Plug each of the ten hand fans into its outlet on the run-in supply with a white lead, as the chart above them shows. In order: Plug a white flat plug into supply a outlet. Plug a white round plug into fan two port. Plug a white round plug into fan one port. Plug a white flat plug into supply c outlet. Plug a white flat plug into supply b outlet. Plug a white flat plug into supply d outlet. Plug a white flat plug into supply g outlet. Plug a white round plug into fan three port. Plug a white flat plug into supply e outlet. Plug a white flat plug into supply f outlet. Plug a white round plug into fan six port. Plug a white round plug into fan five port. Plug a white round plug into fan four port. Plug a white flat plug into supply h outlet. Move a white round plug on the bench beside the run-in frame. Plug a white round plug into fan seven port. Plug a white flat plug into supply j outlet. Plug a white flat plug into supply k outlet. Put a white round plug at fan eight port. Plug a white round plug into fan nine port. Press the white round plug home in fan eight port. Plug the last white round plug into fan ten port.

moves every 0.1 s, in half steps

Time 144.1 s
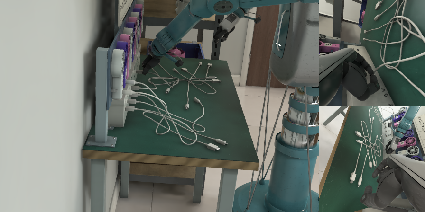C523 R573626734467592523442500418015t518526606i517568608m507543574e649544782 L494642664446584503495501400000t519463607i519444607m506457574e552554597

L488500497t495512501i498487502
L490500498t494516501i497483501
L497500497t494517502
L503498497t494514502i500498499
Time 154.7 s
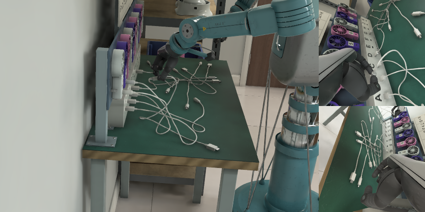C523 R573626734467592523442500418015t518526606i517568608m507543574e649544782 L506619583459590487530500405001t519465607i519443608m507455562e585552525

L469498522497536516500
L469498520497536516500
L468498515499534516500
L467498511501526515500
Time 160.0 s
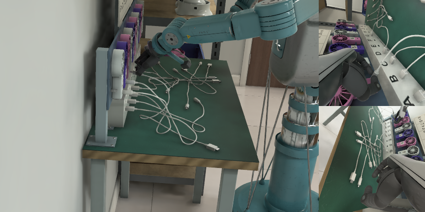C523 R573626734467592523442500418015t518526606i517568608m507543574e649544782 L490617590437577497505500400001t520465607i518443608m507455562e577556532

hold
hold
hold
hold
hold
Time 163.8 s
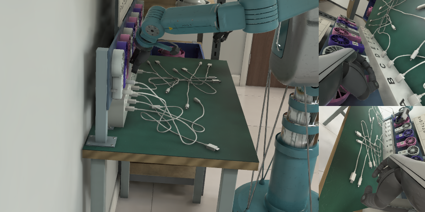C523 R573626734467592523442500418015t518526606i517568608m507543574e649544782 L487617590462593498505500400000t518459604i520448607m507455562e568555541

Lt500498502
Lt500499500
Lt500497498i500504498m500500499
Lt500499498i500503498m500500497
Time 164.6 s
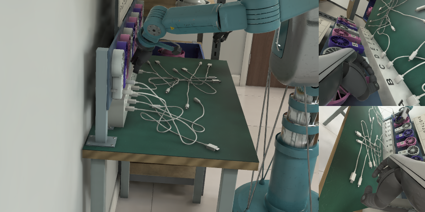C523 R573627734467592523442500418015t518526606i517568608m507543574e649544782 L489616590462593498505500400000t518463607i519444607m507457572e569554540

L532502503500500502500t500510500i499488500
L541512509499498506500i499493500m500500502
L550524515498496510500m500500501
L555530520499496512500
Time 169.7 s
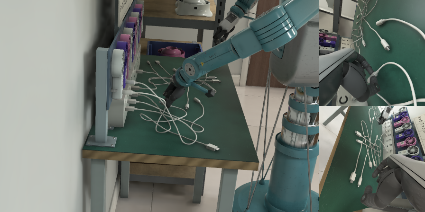C523 R573627734467592523442500418015t518526606i517568608m507543574e649544782 L515648601450587499500500400001t518465606i519444608m506456566e577563534

L518518504
L512516501
L506512499t500498499i500503499
Lt500499500i500501500
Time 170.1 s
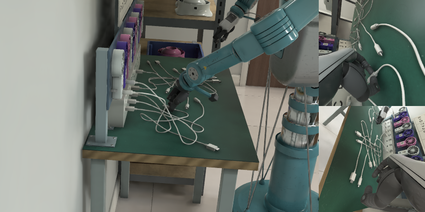C523 R573626734467592523442500418015t518526606i517568608m507543574e649544782 L518651601450587500500500400001t517466606i519444608m506456566e577565534

Lt500501500i500499500
hold
Lt500502500i500498499
Lt501503501i500497500
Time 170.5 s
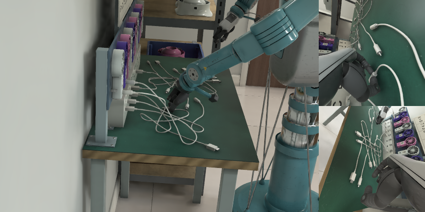C523 R573627734467592523442500418015t518526606i517568608m507543574e649544782 L518651601450587500500500400003t517467606i519443608m506456566e577565534

Lt500506501i499493500m500500501
Lt500505500i499492500m500501504
Lt500503499m500500506
Lm500500506
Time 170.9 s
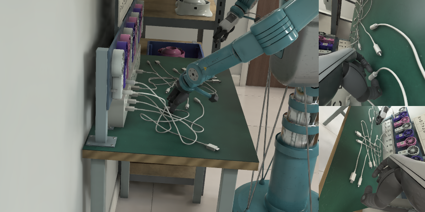C523 R573627734467592523442500418015t518526606i517568608m507543574e649544782 L518651601450587500500500400012t517472607i518435608m506456569e577565534

Lm500500504
hold
Lm500500501
Lm500500501
hold
L500502500500502500500
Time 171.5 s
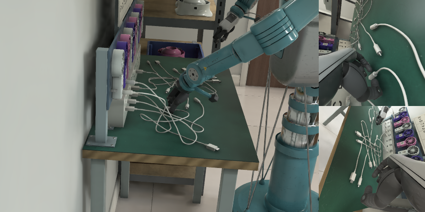C523 R573627734467592523442500418015t518526606i517568608m507543574e649544782 L518651601450587500500500400012t518472606i518434608m506456574e577565534

L500502500500508498500
L500500500500516498500
L500498502500520500500
L500500500498526500500
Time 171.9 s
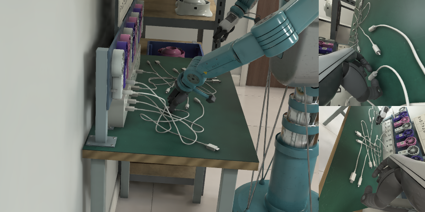C523 R573627734467592523442500418015t518526606i517568608m507543574e649544782 L518651601451587505490500400012t518472606i518434608m506456574e578567534

L498500500498534498500
L500502502500536498500
L500502502500532500500
L500506500500518500500
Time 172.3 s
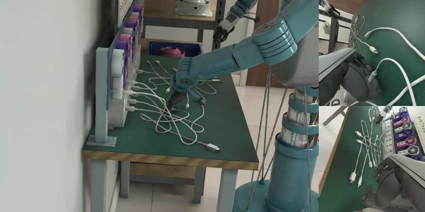C523 R573627734467592523442500418015t518526606i517568608m507543574e649544782 L518651602454588516466499406012t518472606i518434608m506456574e579572537

L500508500500506500500
L500508498
hold
hold
Lt500498500i500502500
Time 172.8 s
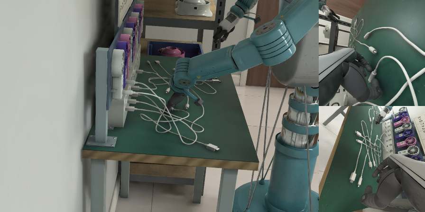C523 R573627734467592523442500418015t518526606i517568608m507543574e649544782 L518652602455587518464500407012t518472606i518434607m506456574e579573537

Lt500495500i500505500
hold
hold
Li500504501
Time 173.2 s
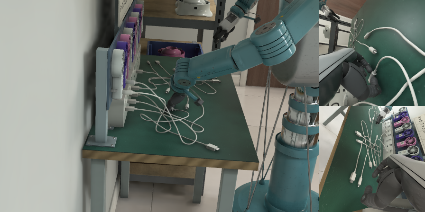C523 R573627734467592523442500418015t518526606i517568608m507543574e649544782 L518652602455587518464500407006t517468606i518438607m506456574e579573537

Lt500499500i500504501
Lt500498500i500504501
Lt500497500i500505500
Lt500497500
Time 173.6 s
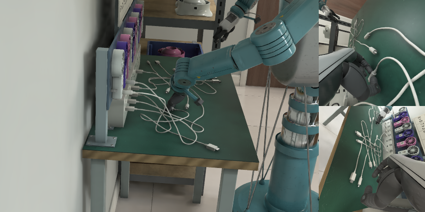C523 R573627734467592523442500418015t518526606i517568608m507543574e649544782 L518652603455587518464500407002t517466606i518441607m506456574e579573537

Lt500497500i500505500
Lt501499499i501503499
Lt501490494i502510494m500500498
Lt503482488i504517488m500500497
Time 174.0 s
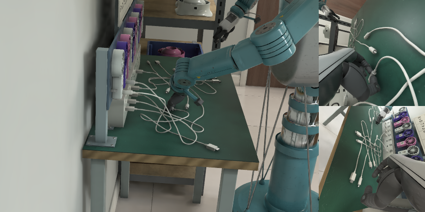C523 R573627734467592523442500418015t518526606i517568608m507543574e649544782 L518652603455587518464500407000t518464606i518442607m506456573e579573537

Lt502480487i504519487m500500497
Lt503479487i505520487m500500497
Lm500500497
Lm500500497
Lm500500497
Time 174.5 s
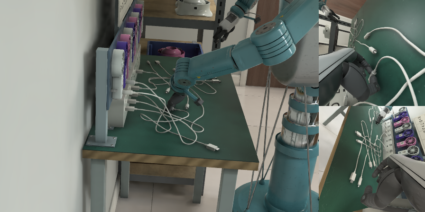C523 R573626734467592523442500418015t518526606i517568608m507543574e649544782 L518652602455587517464500407000t518464606i518442607m506456568e579573537

hold
Lm500500497
L500500498
L500490498m500500497
L498476500t502480487e495478493
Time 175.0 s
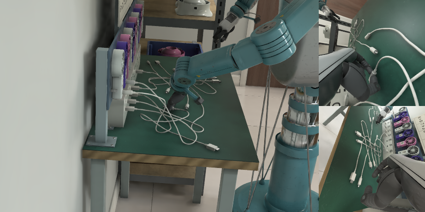C523 R573627734467592523442500418015t518526606i517568608m507543574e649544782 L518651602455588517464500407000t518464606i518443608m506456565e579572537

L494460501500498500500t501484489i503516489m500499498
L479444502500492500500t501488492i503512492m500499498
L464434498500486500500t500491494i502510494
L450428493500482500500m500499499
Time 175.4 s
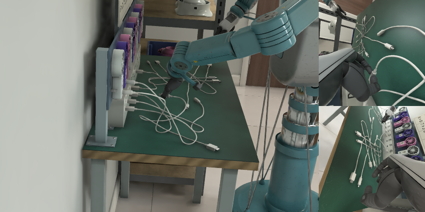C523 R573626734467592523442500418015t518526606i517568608m507543574e649544782 L513638602454588514471499404001t518465606i518443608m506455562e577566535

L447428490500480500500
L447432480500480500500
L450438466500480500500e493466494
L453448455500480500500e498468491
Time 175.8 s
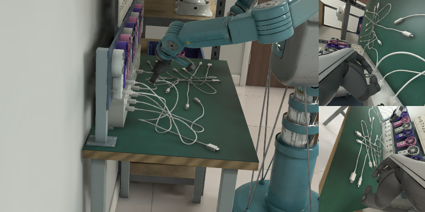C523 R573626734467592523442500418015t518526606i517568608m507543574e649544782 L502624596452588507485499401001t518465606i519443608m506455562e575559534

L458456450500480500500
L461470463500486500500
L462480479500492500500
L471490494
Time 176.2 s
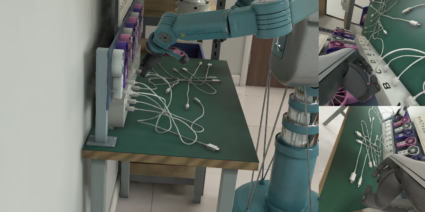C523 R573626734467592523442500418015t518526606i517568608m507543574e649544782 L494618589452588503494500400001t518465606i519443608m506455562e574556534

L480496500
L490500500
hold
hold
hold
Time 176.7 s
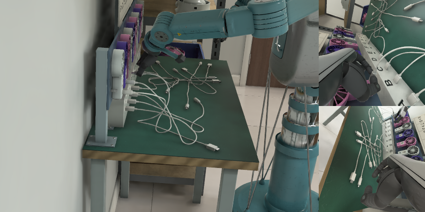C523 R573626734467592523442500418015t518526606i517568608m507543574e649544782 L492618589452588503494500400001t518465606i519443608m506455562e573556536

L496500501
L489502502
L489502502
L494500501
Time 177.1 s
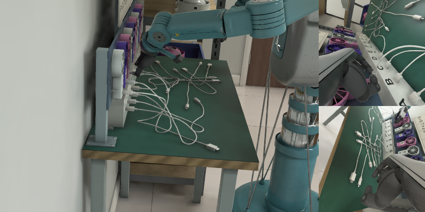C523 R573627734467592523442500418015t518526606i517568608m507543574e649544782 L490618589452588502494500400001t518465606i519443608m506455562e572557537

L496498501
L495498503
L496500501
L496500499
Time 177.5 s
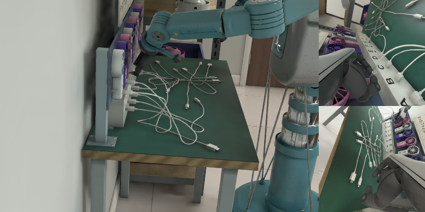C523 R573626734467592523442500418015t518526606i517568608m507543574e649544782 L489618590452588503494500400001t518465606i519443608m506455562e571557537

L496500499
Lt499489494i502511493m500500501
Lt500487493i503513492
Lt500485491i503515490
Lt501482489i504517488
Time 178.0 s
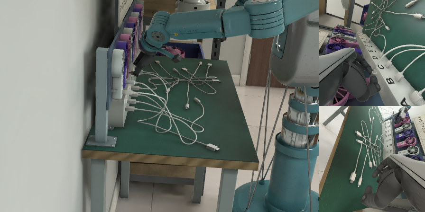C523 R573626734467592523442500418015t518526606i517568608m507543574e649544782 L489618590452588503494500400001t518465606i518443608m506455563e571557538

L496500499t501480487i504519486
L494500499t501479486i504520485
L492500498
L490500500
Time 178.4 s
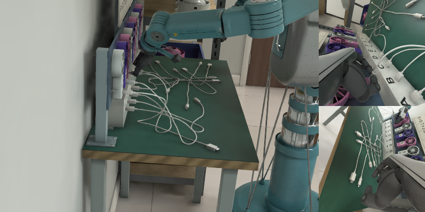C523 R573626734467592523442500418015t518526606i517568608m507543574e649544782 L489618589452588503494500400001t518465606i519443608m506455563e570557538

L490500500
hold
hold
L496500499t501484490i503516489
L500500500t500494497i501506497
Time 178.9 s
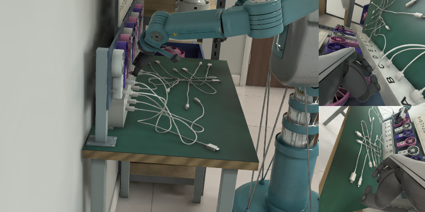C523 R573626734467592523442500418015t518526606i517568608m507543574e649544782 L488618589452588503494499400001t519465606i519443608m506455563e570557538

Lt500501500i500499500
Lt500502500
Lt500503500i500498500
Lt500503501i500497500
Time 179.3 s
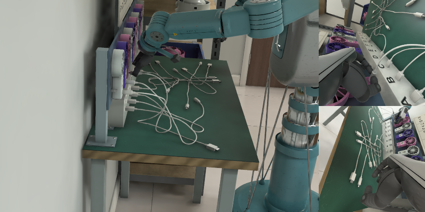C523 R573626734467592523442500418015t518526606i517568608m507543574e649544782 L488618589452588502494499400003t519467606i519442608m506455563e570557538

Lt500504500i500495500
Lt500502500i499496500m500501503
L502500500t499501500m500501506
L508502502500498500500i499499500
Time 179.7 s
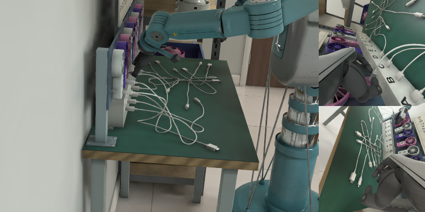C523 R573627734467592523442500418015t518526606i517568608m507543574e649544782 L488618589452588503494500400008t518470606i518437608m506455566e570557538

L516504501m500500506
L520504500500498500500m500500505
L518502500m500501505
L510502500
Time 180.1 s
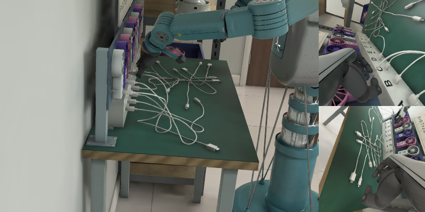C523 R573626734467592523442500418015t518526606i517568608m507543574e649544782 L492619590452588502495499400008t518470607i518437608m506456572e573557535

hold
hold
Lt500497500i500503500
Lt500495500i500505500
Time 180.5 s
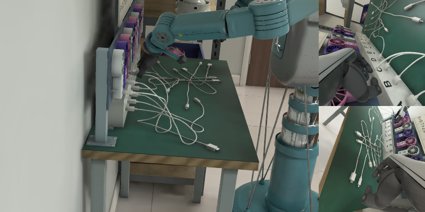C523 R573627734467592523442500418015t518526606i517568608m507543574e649544782 L492619590452588502495499400007t518469606i518437608m506457574e573557535

hold
Li501505500
hold
Lt500501500i500501500
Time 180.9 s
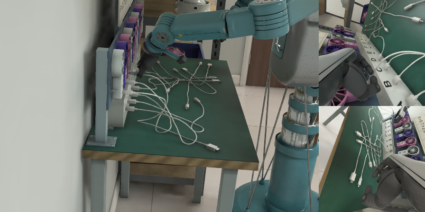C523 R573626734467592523442500418015t518526606i517568608m507543574e649544782 L492619590452588502495499400000t518465607i519443608m506457574e573557535

Lt500499498i500503498m500500499
Lt501493495i502508495m500500497
Lt501489493i502512493
Lt501493497i501507497m500500497
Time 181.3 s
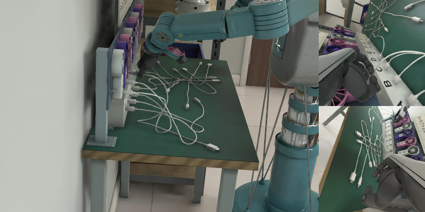C523 R573627734467592523442500418015t518526606i517568608m507543574e649544782 L492619589452588502496499400000t518465605i523446606m506457571e573557535

Lm500500497
L500498502i497504498m500500497
L494496501t500494497m500500497
L490496498t499496498i500503499m500500497
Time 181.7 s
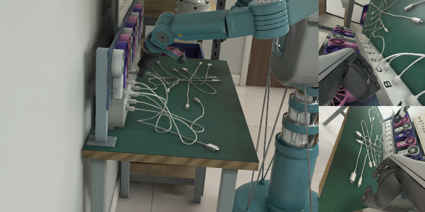C523 R573626734467592523442500418015t518526606i517568608m507543574e649544782 L492619590452588502495499400000t519463605i520447607m507457568e573557535

L488496497t499497499m500500497
L484496499t499498500i500502500m500500497
L478496499t499499500i500501500m500499499
L478496497t499500500m500499501
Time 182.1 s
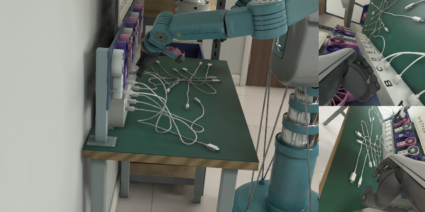C523 R573626734467592523442500418015t518526606i517568608m507543574e649544782 L491618590452588502495500400000t519463605i519447607m507456565e572557536

L480498498m500500503
Lt499500501i500500501m500500504
Lm500500504
Lm500500503
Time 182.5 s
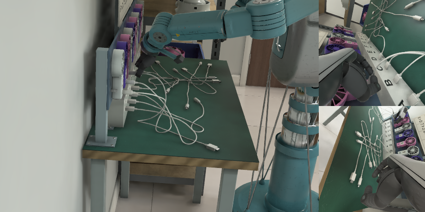C523 R573626734467592523442500418015t518526606i517568608m507543574e649544782 L491619590453588502495500400000t519465606i520447606m507456569e572557537

hold
Lt499499500m500500501
L488496497t499501500i499496502m500500502
L490496498t498506502i498489502m500500503
L494498499t499507499i498486501m500500504e498490500
L500496502t499508500i497485502m500500502
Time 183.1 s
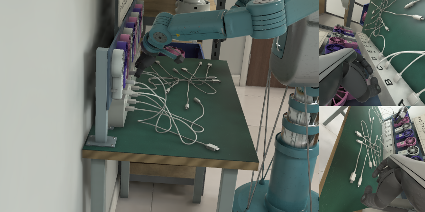C523 R573626734467592523442500418015t518526606i517568608m507543574e649544782 L490618589451587502495500400006t517469607i518439607m507456573e572556537

L512492501
L521484498500498500500i500497500
L531480497
L542480497500496498500i500501500
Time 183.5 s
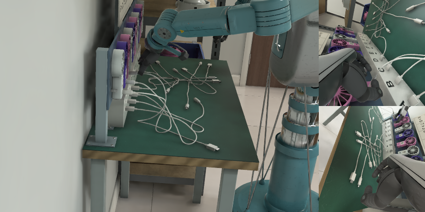C523 R573626734467592523442500418015t518526606i517568608m507543574e649544782 L494615590451587501496500400015t517474607i517431608m507456574e574554533

L544486493500486492500
L539494488501476488500
L534502485501470486500
L531506482503468486500
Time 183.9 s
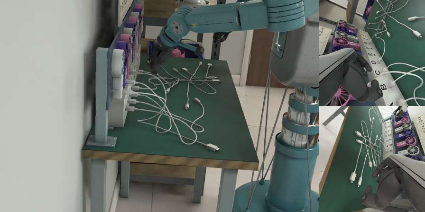C523 R573627734467592523442500418015t518526606i517568608m507543574e649544782 L503614587458591495512499401015t517474607i517432608m507456574e580550528

L531508478503466488500
L530508476503462488500
L530508474505462489500
L528510473504462491500
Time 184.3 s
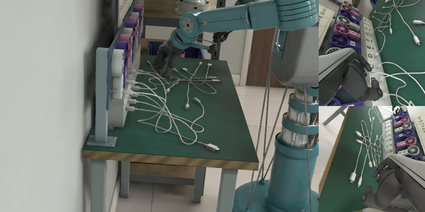C523 R573627734467592523442500418015t518526606i517568608m507543574e649544782 L510616582468594487537500407015t517474607i517432608m507456574e586548523

L526510473504462493500
L526510473503462495500
L527510471503462495500
L527510471503462495500
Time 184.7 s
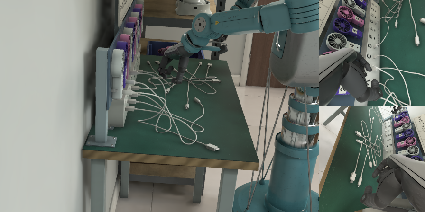C523 R573627734467592523442500418015t518526606i517568608m507543574e649544782 L516618576477596482561500421015t517474607i517432608m507456574e592548520

L525510471503462497500
L525512471502462498500
L525512469502462498500
L525512469502462498500
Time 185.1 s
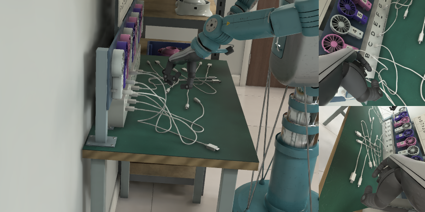C523 R573627734467592523442500418015t518526606i517568608m507543574e649544782 L522620569484596478581500441015t517474607i517432608m507456574e598549518

L525512471502462498500
L523512470500460498500
L523512468498462500500
L523512470498462500500
